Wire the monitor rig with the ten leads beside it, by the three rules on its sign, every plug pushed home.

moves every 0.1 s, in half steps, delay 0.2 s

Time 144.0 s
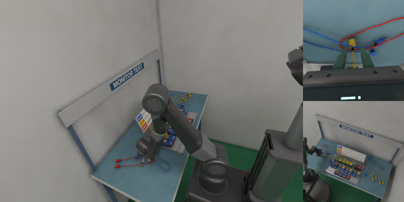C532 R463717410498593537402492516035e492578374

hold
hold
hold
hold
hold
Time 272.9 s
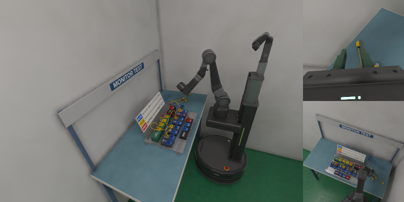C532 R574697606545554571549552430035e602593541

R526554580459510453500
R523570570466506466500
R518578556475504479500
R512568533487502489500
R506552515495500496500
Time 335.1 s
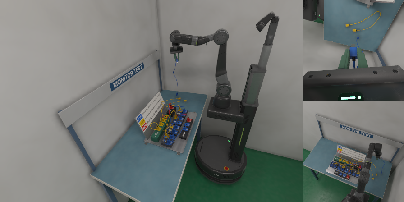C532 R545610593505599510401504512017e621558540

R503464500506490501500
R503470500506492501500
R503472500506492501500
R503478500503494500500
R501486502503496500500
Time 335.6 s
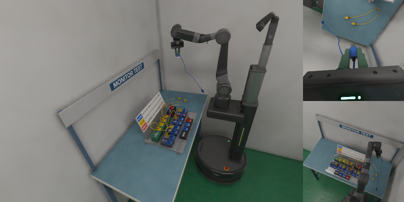C532 R547597594503598519400503499017e624558539

R500494500
hold
hold
hold
R501514494503496500500
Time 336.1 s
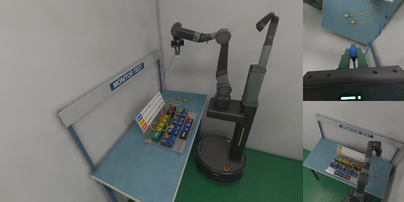C532 R547595594502598521400503496017e624558538

R499536488506490501500
R496566471508482501500
R493588453512474503500
R489594429513470505500
R487590411513468505500
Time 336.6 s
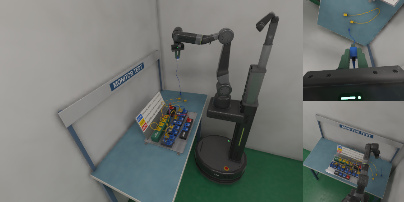C532 R546605590500597526401503487017e628557537

R487584399512470506500
R486578394509470506500
R485572390507470507500
R486570387506472505500
R487568386506472505500
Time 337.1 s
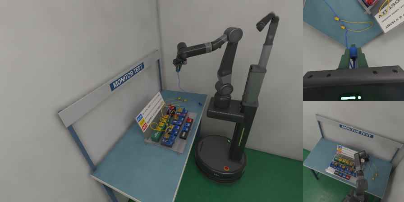C532 R542628565487593535408502460017e639557534

R489566385505472504500
R489568385503472505500
R490572387502472506500
R491574388502470506500
R492578390502468503500
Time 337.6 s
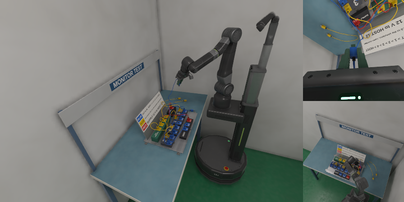C532 R539647535473589536422501438017e637557533

R492584393502468503500
R491590398501468504500
R490600411500464503500
R488610428500464503500
R483620456500476503500
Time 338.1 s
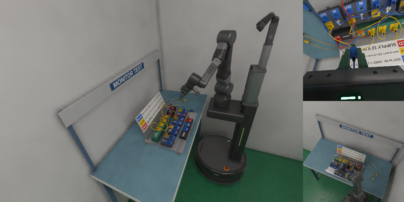C532 R537669506460587529443501418017e624558523

R479624481
R476620500
R478608511497500500500
R485592513
R490574510
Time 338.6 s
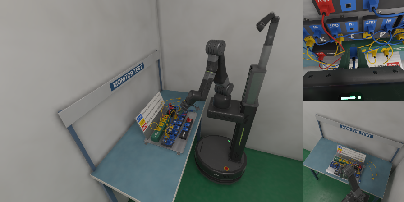C532 R533700498455587523455501410017e599568505

R493550505
R497530502
R500516503
R500508503
hold
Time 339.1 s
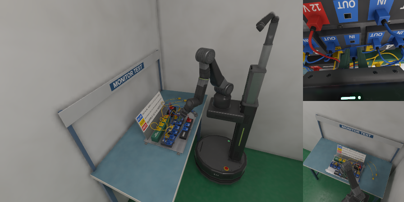C532 R531715499456587522455500411017e581578502

hold
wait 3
R501500504
hold
hold
hold
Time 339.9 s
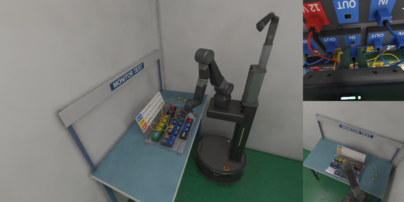C532 R530716500455587522455500411017e580579502

R503502500
R503504500
R501508502
R501510502
R501512502
R501512502
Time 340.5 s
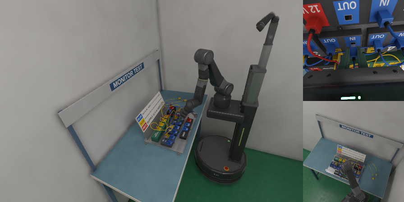C532 R531717500455587522455500411017e579580502

R501510502
hold
hold
hold
R501508502
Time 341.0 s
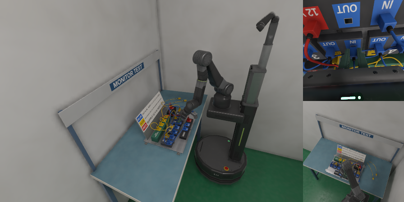C532 R530720500455587522455500411017e576582501

R501516502
R501522502
R501524502
R501518502
hold
hold
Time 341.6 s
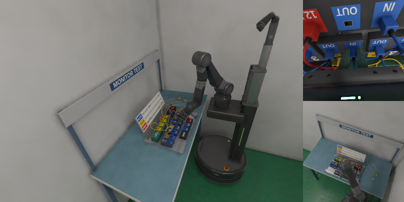C532 R530721500454586522455500411017e574583501

R501512502
R501506502
R501502502
R501498502499500498515
hold
hold
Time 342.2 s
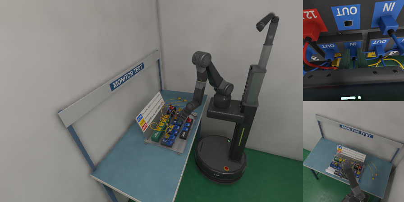C532 R530721500455586522455500411017e575583501

hold
hold
R501498502
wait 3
R506490498500500500503
R512478496499500498500
